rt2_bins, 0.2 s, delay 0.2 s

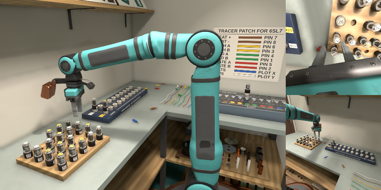R 631 -106 131, 0 -1 -100, -5 100 -1, 42. Base. Camera 227 745 514, 11 -94 -33, -99 -11 -2

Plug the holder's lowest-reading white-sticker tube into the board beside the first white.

0 131 136 127 128 128 130 157 128 128 128
